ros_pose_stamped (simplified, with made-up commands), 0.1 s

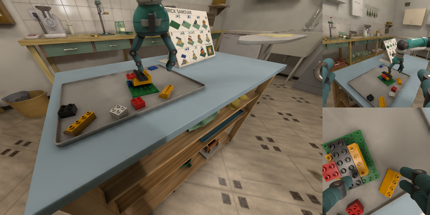R 428 -306 869, 8 -13 -99, -65 -76 5, 74, tips 0 -47 145, 12 45 147, -12 45 147. L 378 175 1135, 46 -89 -7, -89 -46 5, 126, tips 0 75 145, 12 -74 147, -12 -74 147. Base. Head -46 38. Camera 163 -62 978, 55 -57 -61, -72 -70 0
right_pose: {position: {x: 0.4281, y: -0.3060, z: 0.8694}, orientation: {x: 0.935, y: -0.346, z: 0.060, w: 0.049}}
right_gripper: {position: 0.0741}
right_thumb: {thumb_x: 0.0000, thumb_y: -0.0465, thumb_z: 0.1453}
right_index: {index_x: 0.0115, index_y: 0.0448, index_z: 0.1466}
right_middle: {middle_x: -0.0115, middle_y: 0.0447, middle_z: 0.1468}
left_pose: {position: {x: 0.3777, y: 0.1751, z: 1.1353}, orientation: {x: 0.632, y: -0.367, z: 0.575, w: 0.369}}
left_gripper: {position: 0.1261}
left_thumb: {thumb_x: 0.0000, thumb_y: 0.0752, thumb_z: 0.1454}
left_index: {index_x: 0.0115, index_y: -0.0741, index_z: 0.1465}
left_middle: {middle_x: -0.0115, middle_y: -0.0741, middle_z: 0.1465}
base: {forward: 0.0000, left: 0.0000, turn_left: 0.000}
head: {pan: -0.801, tilt: 0.662}

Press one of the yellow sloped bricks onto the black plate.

right_pose: {position: {x: 0.4208, y: -0.3048, z: 0.8684}, orientation: {x: 0.871, y: -0.484, z: 0.064, w: 0.063}}
right_thumb: {thumb_x: 0.0000, thumb_y: -0.0462, thumb_z: 0.1453}
right_index: {index_x: 0.0115, index_y: 0.0451, index_z: 0.1466}
right_middle: {middle_x: -0.0115, middle_y: 0.0446, middle_z: 0.1464}
left_pose: {position: {x: 0.3775, y: 0.1749, z: 1.1355}, orientation: {x: 0.632, y: -0.367, z: 0.575, w: 0.369}}
